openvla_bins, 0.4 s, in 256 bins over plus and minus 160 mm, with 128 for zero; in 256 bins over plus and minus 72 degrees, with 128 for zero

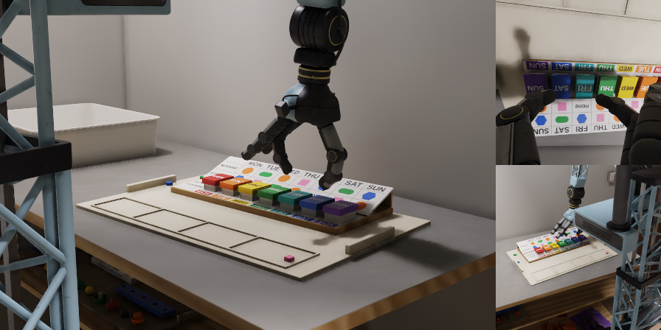R 108 14 1335, -8 95 30, -73 -26 63, 70, tips 0 -53 173, 30 122 159, 0 41 170, -30 124 157. Camera 1199, 0 -98 -22

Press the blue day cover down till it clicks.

111 69 96 128 128 128 118 128 134 128 128 128 128 128 130 130 128 128 128
